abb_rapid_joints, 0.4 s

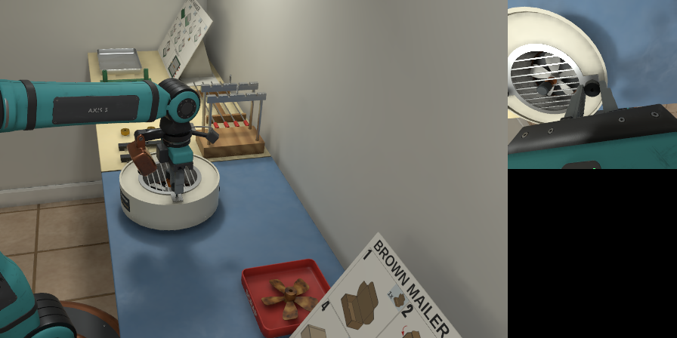R joints -39 -22 123 0 79 -166, 350 231 127, 0 0 -100, 42 -91 0, 27. Camera 504 -803 837, 2 85 -53, 100 2 8
MoveAbsJ [-38.7,-21.8,122.5,-0.2,79.2,-166.2], vmax, fine, tool0;
g_MoveTo 26.8;

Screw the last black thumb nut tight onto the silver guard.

MoveAbsJ [-38.8,-21.8,122.9,-0.2,78.7,-166.0], vmax, fine, tool0;
g_MoveTo 17.2;
